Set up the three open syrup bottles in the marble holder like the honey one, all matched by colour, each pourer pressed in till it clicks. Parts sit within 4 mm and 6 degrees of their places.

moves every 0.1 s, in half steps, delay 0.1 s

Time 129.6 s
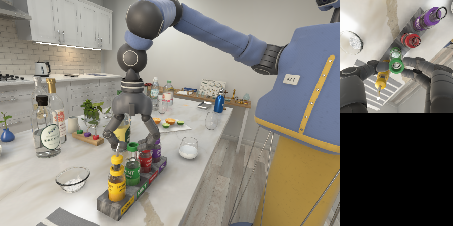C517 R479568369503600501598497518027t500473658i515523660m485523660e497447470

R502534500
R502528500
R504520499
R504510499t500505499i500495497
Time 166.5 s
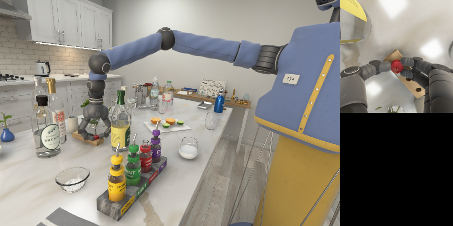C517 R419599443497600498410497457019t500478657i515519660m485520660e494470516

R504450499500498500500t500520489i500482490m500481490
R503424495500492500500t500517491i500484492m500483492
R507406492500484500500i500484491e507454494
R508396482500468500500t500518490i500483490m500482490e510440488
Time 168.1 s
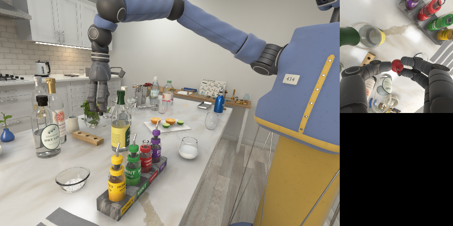C517 R443551406501600496521496402019t500479658i515519661m485521661e502433498

R585494447498438500500e496506480
R586498451500438498500
R588496450500438498500
R591500446500440498500
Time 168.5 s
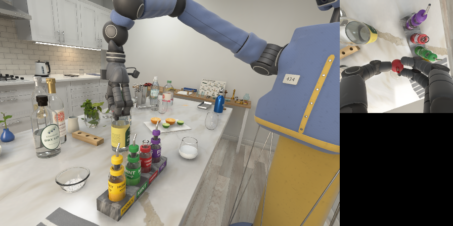C517 R461550395503600497565496424019t500479658i515519661m485521661e502431494

R591506446500446498500i500478485m500476486e505488458
R582514452500462500500e504494460
R568520463500478500500e498506470
R542524479500490498500t500522486i500479486m500477487e492518481
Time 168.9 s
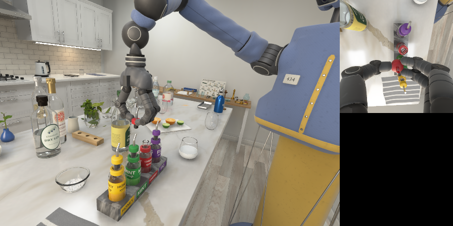C517 R482553383504600499590496457019t500479658i515519661m485521661e504427483

R517524492t500519489i500481488m500480489e490520492
R503516497t500516491i500483489m500482490
R503506497
R506500499498500500500i500483490m500482491
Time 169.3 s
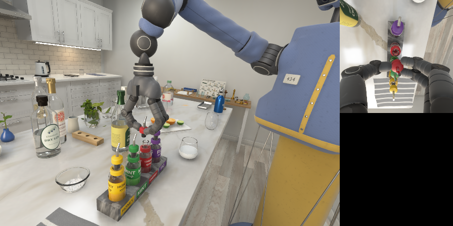C517 R485557381505600499591495459019t500478658i515519661m485521661e503430482

hold
hold
hold
hold
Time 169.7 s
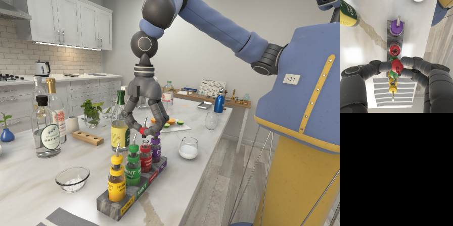C517 R485557381505600498591495459019t500478658i515519661m485520661e503430483

hold
hold
hold
R502498500
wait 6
R509504512
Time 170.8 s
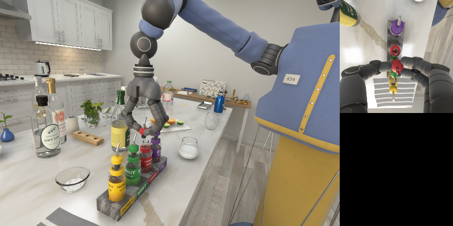C517 R485558381505600498591495459019t500478658i515519661m485520661e503430483

R511512524
R511516522
R509514512
R505512505
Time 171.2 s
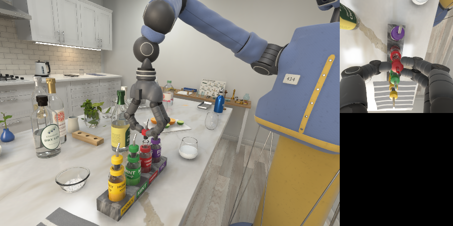C517 R487561385505600498591495459019t500478658i515519661m485520661e502432487

R504510501
R504512499
R504512499
R504508499
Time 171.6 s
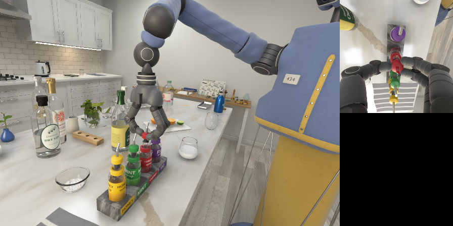C517 R487564385505600498591495459019t500478658i515519661m485520661e501434487

hold
hold
hold
R502508500
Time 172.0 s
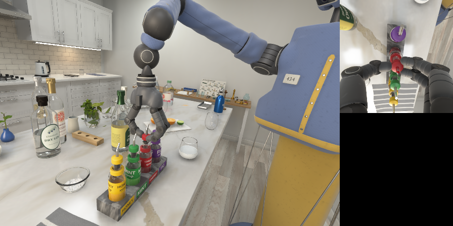C517 R487565385505600498591495459019t500478658i515519661m485520661e501434487

R502520500e496512491
R502524500
R504520499t500516493i500483489
R504528501t500519489i500482490m500481490
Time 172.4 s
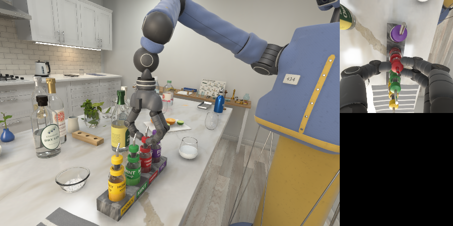C517 R487568385505600498591495459019t500478658i515519660m485520660e500435486

R502534500t500522487i500481489m500479489
R502534500t500525486i500479488m500477488
R502532502t500525487i500479489
hold
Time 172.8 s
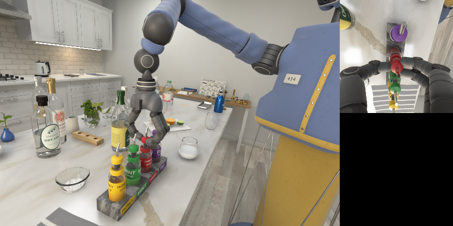C517 R487568385505600497591495459020t500477656i515519659m485520659e500436485

hold
R502520502
R504506501
R504492501
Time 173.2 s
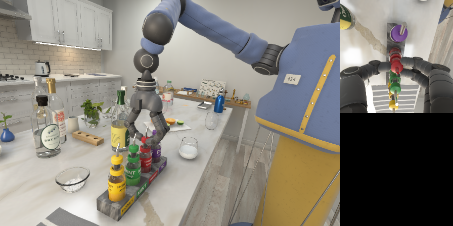C517 R487568385505600497591495459019t500477657i515518659m485520660e500436486

R504480499
R504476499
R506478501
R506486501t500522485
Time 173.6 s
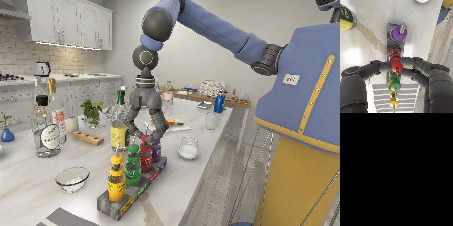C517 R486566385505600498591495459019t500479658i515519661m485521661e501435486

Rt500520487i500481488m500479488
hold
Rt500522486i500479487m500477487
Rt500523484i500478486m500476486
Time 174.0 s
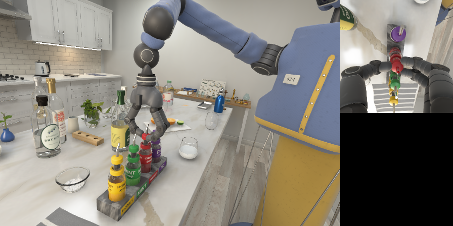C517 R487565385505600498591495459019t500479658i515519661m485520661e501434487

hold
hold
R504504499
R504512499
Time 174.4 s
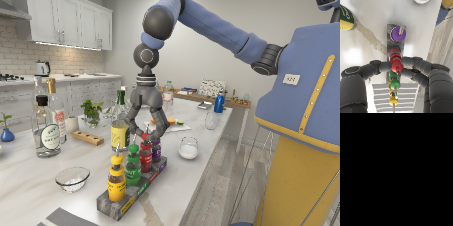C517 R487565385505600498591495459019t500479658i515519661m485520661e501434487

R502512500
R502508500e498506492
hold
hold
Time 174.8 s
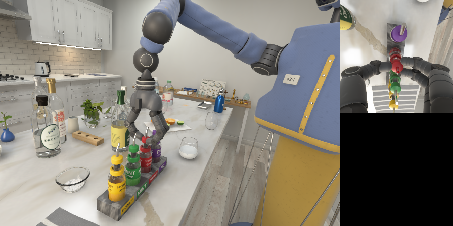C517 R487568385505600498591495459018t500479658i515519661m485521661e500435486

hold
R502502500t500518489i500483490m500482490
Rt500506497i500494497m500493497
R504502499t500499500i500501500m500501500
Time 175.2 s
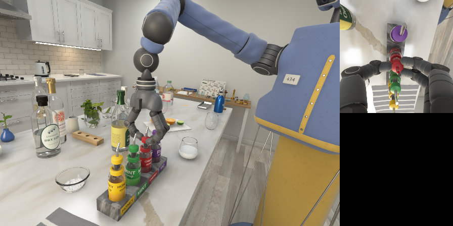C517 R487568386505600498591495459019t500479658i515519661m485521661e500435486

R504498499t500498500i500502500m500502500
R503482497t500497500i500504500m500504500
R503464497t500496500i500505500m500505500
R504438499t500488501i500512500m500511500
